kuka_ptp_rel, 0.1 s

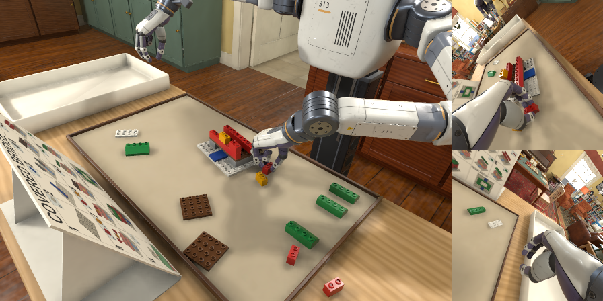R joints 92 80 -85 117 65 -73 52, 520 -393 181, 0 0 -100, 98 -22 0, 17, tips 15 30 124, 24 63 125, 7 63 125, -10 40 66, -21 39 60. L joints 67 45 -77 99 95 -58 -38, 514 103 30, 0 0 -100, -11 99 0, 11, tips 15 -35 124, 24 -60 125, 7 -61 125, -10 -40 61, -21 -39 55. Torso joints 653. Base. Camera 1029 460 519, -57 -57 -59, -72 69 3

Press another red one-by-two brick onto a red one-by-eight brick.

L: GRIP(0.0)
L: SET_ring({ring_x 0.1, ring_y -0.9, ring_z -1.7})
L: SET_little({little_x -0.3, little_y -1.1, little_z -1.6})
